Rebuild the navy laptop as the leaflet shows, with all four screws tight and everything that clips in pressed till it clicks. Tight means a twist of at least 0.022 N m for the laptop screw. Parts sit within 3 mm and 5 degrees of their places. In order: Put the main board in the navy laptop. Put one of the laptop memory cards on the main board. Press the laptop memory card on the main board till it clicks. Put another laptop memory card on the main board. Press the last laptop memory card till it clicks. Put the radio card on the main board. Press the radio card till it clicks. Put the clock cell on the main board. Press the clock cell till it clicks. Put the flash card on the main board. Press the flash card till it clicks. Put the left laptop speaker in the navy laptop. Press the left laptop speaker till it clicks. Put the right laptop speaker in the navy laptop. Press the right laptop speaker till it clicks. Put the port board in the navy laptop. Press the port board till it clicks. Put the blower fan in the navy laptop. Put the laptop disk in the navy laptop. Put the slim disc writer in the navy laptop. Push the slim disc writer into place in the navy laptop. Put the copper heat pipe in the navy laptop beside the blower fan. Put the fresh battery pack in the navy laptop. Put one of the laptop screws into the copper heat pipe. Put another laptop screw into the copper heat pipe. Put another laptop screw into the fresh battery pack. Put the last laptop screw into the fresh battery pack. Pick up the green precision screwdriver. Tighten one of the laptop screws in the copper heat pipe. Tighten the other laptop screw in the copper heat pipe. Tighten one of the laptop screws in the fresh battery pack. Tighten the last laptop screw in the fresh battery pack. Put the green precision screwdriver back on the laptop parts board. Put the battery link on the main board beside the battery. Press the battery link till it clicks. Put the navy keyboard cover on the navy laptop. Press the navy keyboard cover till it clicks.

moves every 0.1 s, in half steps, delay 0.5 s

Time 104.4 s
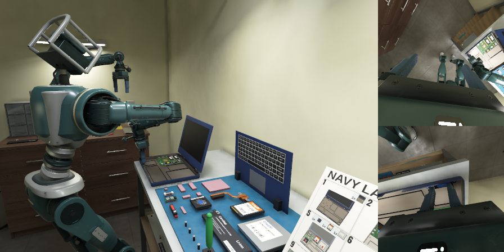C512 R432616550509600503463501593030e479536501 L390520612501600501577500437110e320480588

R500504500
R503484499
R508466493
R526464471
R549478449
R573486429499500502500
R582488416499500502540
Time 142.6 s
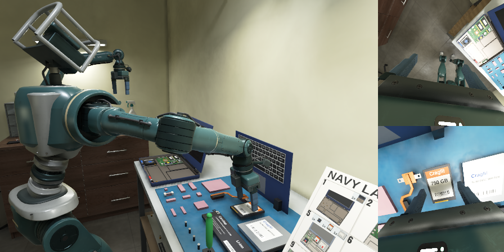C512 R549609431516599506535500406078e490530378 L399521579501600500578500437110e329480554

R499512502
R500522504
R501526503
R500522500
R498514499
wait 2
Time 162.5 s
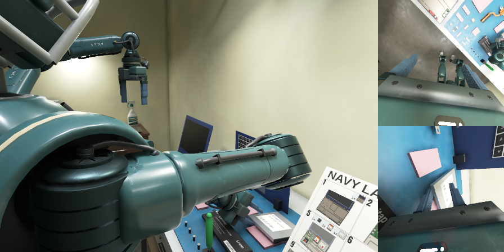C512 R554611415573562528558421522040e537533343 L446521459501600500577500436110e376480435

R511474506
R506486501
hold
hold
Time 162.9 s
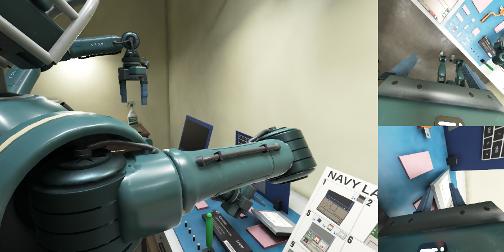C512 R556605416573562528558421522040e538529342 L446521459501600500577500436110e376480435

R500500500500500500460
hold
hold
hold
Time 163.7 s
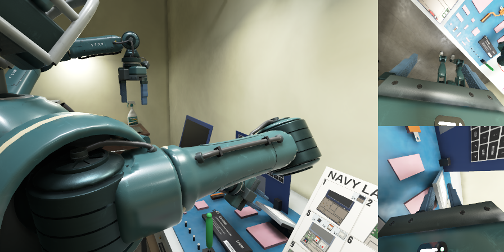C512 R558601416573562528558421522022e539526341 L446521459501600500577500436110e376480435

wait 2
R499484502
R496468498
R487450491
R470442480499500502500
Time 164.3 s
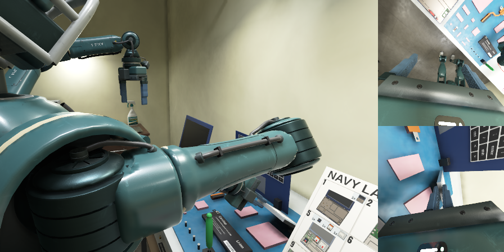C512 R558600416574562528558421522009e539526341 L446521459501600500577500436110e376480435

R448434466497500505500
R429430454495500509500
R419436443495500513500
R417448434495498518500e504456466
R418468428493498521500
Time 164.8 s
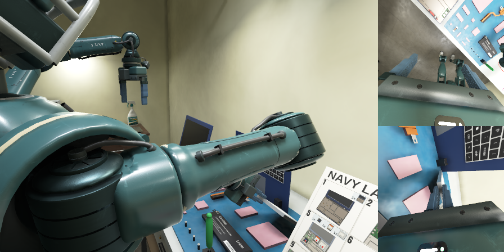C512 R556593415573562528558422522009e540521338 L446521459501600500577500436110e376480435

R422484428492500525500
R440496442492500520500
R462500460495500513500
R481502481496500507500
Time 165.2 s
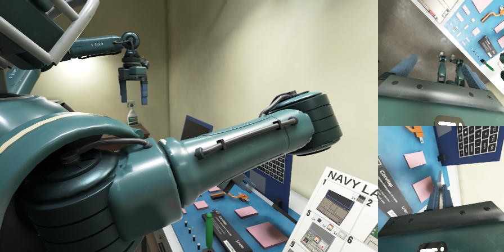C512 R541580405567569527565428524009e542511331 L446521459501600500577500436110e376480435

hold
hold
hold
hold
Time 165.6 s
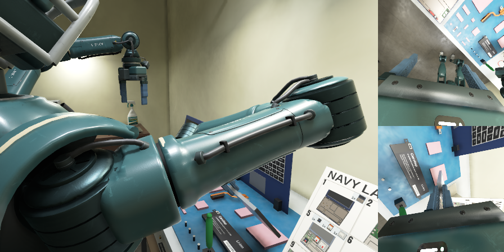C512 R527577392556579524574439528009e543509325 L446521459501600500577500436110e376480435

B501501500
B502504500
B504507500
B505510500
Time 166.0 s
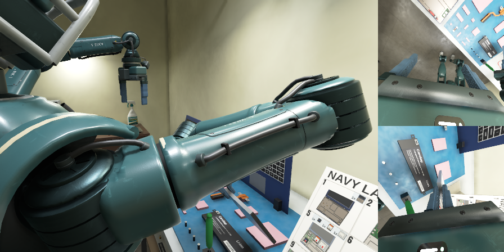C512 R526577391554581523576441529009e543509325 L446521459501600500577500436110e376480435

B507513500
B509515501
B510518501
B512521501
B513523500
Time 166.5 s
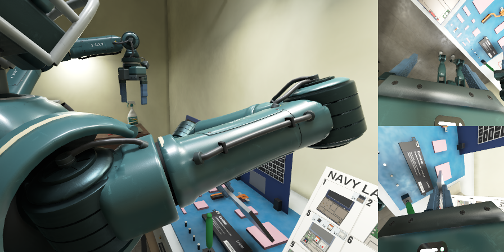C512 R525577393554581523576441529009e542509327 L445521462501600500577500436110e375480437

B514525500
B515527500
B517530501
B518532501
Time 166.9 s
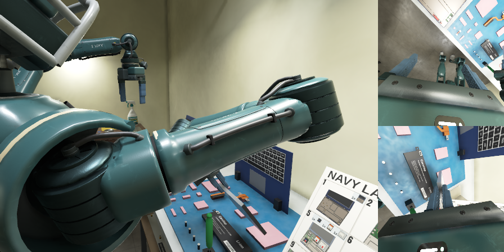C512 R521577401554581523576441529009e539509335 L442521470501600501577500437110e372480445

B519534501
B520535501
B521536501
B521538501
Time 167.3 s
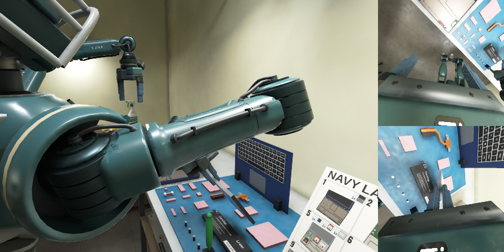C512 R517577413554581523576441529009e535509348 L437520482501600501577500437110e367480457

B522539500
B522540500
B523540501
B523541501
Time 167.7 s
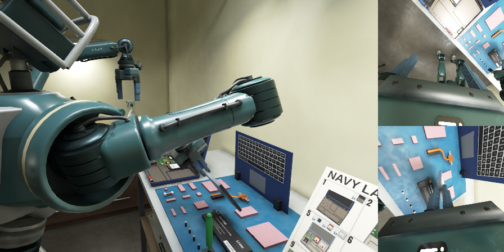C512 R510577429554581523576441529009e528509364 L431521497501600500578500437110e361480473

B523541501
B523542501
B523542501
B523541501
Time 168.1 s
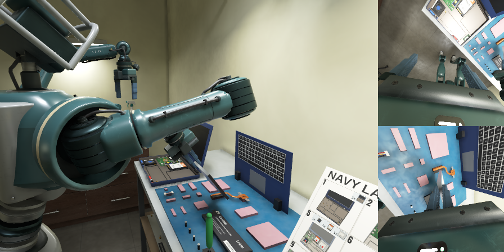C512 R503577447554581523576441529009e521509381 L423521515501600500578500437110e353480490

B523540501
B523540501
B522539501
B521538501
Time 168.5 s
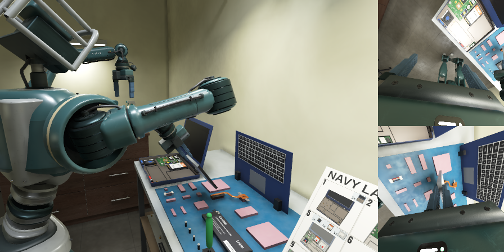C512 R495577466554581523575441529009e514509400 L415521534501600500578500437110e345480509

B520536501
B520535500
B519533500
B518532501
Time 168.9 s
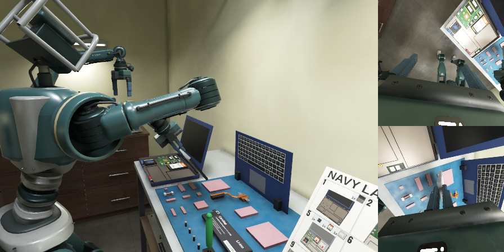C512 R488577484554581524575441530009e507509419 L408521552501600500578500437110e338480526

B517530501
B516528501
B514525500
B512523500
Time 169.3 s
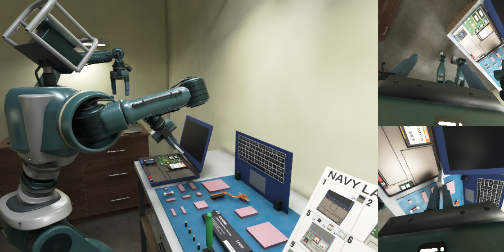C512 R482577500554581524575441530009e500509435 L401521568501600500578500438110e332480542

B511520500
B510518501
B509515501
B507513500
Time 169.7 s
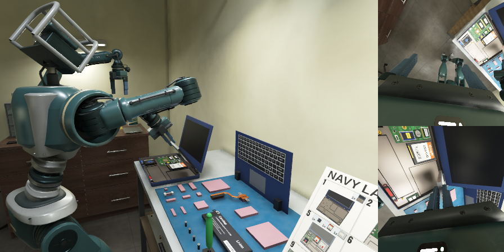C512 R476577513554581524575441530009e495509447 L396521580501600500578500438110e326480555

B506510500
B504507500
hold
hold
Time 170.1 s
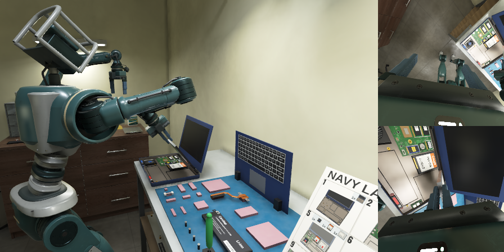C512 R473577521554581524575441530009e492509456 L392521589501600500578500438110e323480563

hold
R513508493498500504500
R527518487498500508500
R539528482496500512500
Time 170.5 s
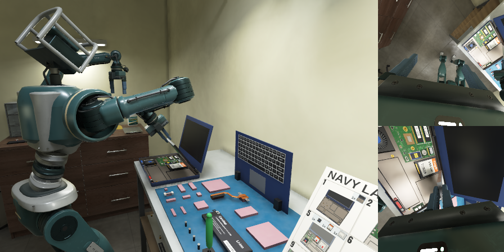C512 R471577525554581524575441530009e490509459 L391521592501600500578500438110e321480566

R540534480496500512500
R527538487
R510534494
R500520500
